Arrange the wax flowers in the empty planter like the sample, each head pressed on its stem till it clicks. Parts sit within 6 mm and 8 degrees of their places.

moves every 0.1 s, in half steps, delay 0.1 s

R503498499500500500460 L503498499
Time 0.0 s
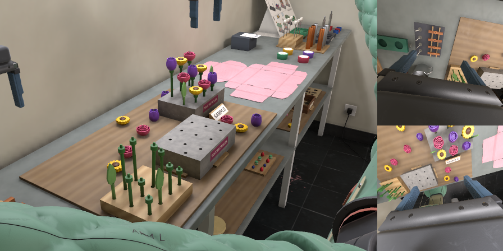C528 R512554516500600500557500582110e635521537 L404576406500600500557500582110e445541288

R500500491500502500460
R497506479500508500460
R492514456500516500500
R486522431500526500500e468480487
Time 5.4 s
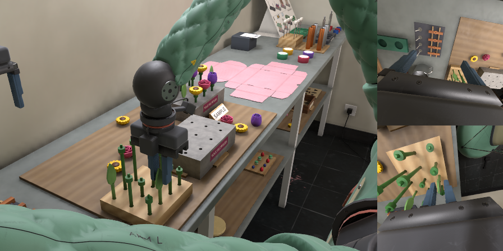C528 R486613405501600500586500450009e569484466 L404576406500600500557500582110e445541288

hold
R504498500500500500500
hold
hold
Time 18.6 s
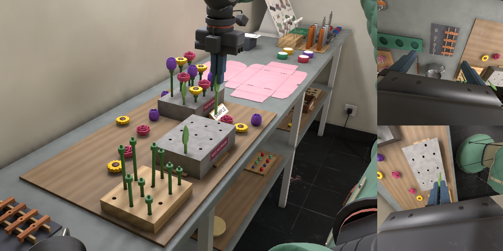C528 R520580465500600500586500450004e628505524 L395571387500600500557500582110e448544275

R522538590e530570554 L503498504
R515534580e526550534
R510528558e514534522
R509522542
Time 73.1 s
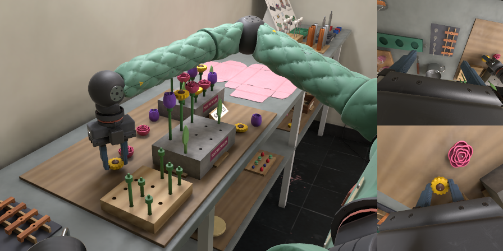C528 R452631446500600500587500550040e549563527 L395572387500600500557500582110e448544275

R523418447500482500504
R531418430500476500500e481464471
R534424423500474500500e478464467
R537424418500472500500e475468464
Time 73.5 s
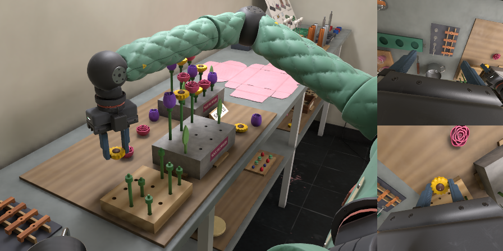C528 R457616435499600500579500561040e548556523 L395571387500600500557500582110e448544275

R536428413500470500500e471474462
R537432411500470500500e470474460
R538436414500470500500e469474457
R536442420498472499500e470480460
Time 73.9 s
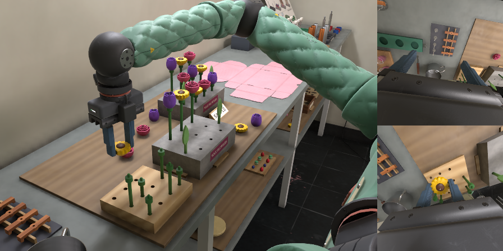C528 R464601417499600501564500577040e545547515 L395572387500600500557500582110e448544275

R530452432498476499500
R524462449500482500500
R517478468500490500500
R510486483500494500500
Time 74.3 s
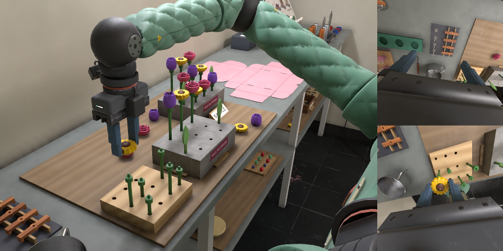C528 R470592403499600500551500586040e540541508 L395572387500600500557500582110e448544276

hold
hold
hold
R503510499
R503524499498500499500
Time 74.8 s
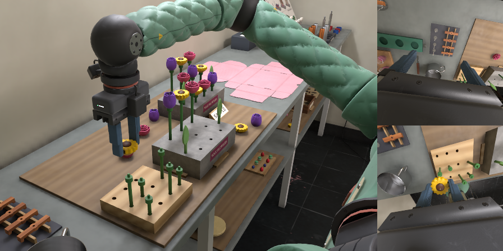C528 R470592402500600500550500587040e540541507 L395572387500600500557500582110e448544275

R502542501
R501550503
R502542501e487526500
R503530499
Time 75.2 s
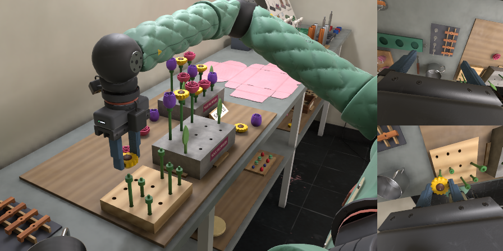C528 R470602402500600500550500587040e538547508 L395572387500600500557500582110e448544275

R504520500
R504516500
R504514502
R504514500
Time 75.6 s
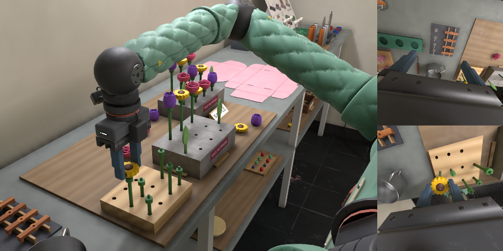C528 R470606402500600500550500587041e538548509 L395571387500600500557500582110e448544275

R504512500
R503514499
hold
R502514501
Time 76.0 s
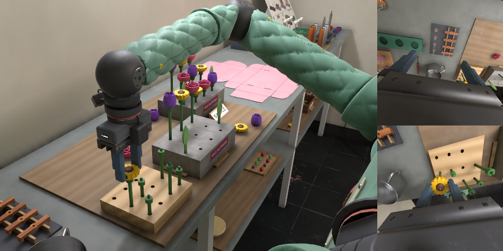C528 R470607402499600500550500587041e537549509 L395571387500600500557500582110e448544275

hold
hold
R504500500
R504480500
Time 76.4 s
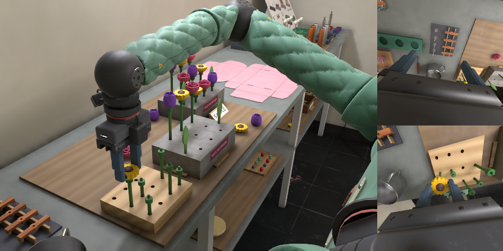C528 R470607402500600500550500587041e537549509 L395572387500600500557500582110e448544276

R504446502e503480493
R506410505e511464492
R514392513e520458496
R519392526500498500500e526466506
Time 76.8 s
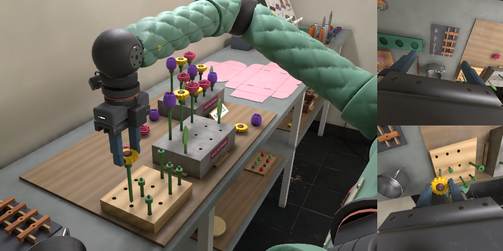C528 R470595403500600500550500587041e539544508 L395572387500600500557500582110e448544275

R527400546500496500500e537474520
R535412561500494500500e546482533
R544426576500494500500e556492546
R548440585500492500500e559502552
